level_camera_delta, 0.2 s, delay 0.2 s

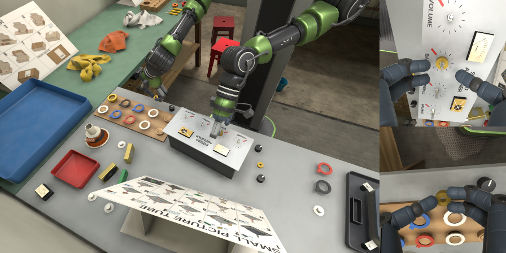R -179 661 637, 1 100 0, 92 -1 -40, 12, tips 0 -16 129, 12 14 131, -12 13 130. L 83 556 386, 0 100 0, -47 0 -89, 34, tips 0 26 129, 12 -25 130, -12 -25 131. Base. Camera 703, -3 81 58, 100 4 0

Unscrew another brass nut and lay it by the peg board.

R489542506500499501488t500505498i500493496m500496498 L500500500500500500501t500501499i500501500m500500500 B500500500
